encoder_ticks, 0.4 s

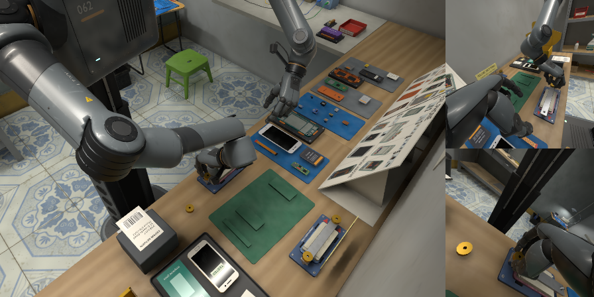R joints 67 22 -97 84 113 -66 -104, 351 25 56, -3 0 -100, -97 23 3, 17, tips 17 32 122, 25 64 124, 6 66 124, -14 43 56. L joints 44 87 -70 107 137 -45 -45, 429 262 187, -37 -28 -88, -61 79 0, 38, tips 17 -9 124, 27 -83 125, 6 -44 75, -13 -40 67. Torso joints 860. Base. Camera 682 -429 819, -35 57 -75, 84 54 2
2809,2294,943,3007,3334,1300,867,17,17,32,122,25,64,124,6,66,124,-14,43,56,2552,3042,1246,3261,3607,1537,1534,38,17,-9,124,27,-83,125,6,-44,75,-13,-40,67,860,0,0,2048

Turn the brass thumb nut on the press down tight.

2809,2455,872,3205,3250,1700,1324,2,20,58,111,24,49,119,6,52,118,-13,43,56,2551,3040,1247,3255,3610,1532,1530,38,17,-9,124,26,-83,125,6,-44,74,-13,-40,67,859,0,0,2048
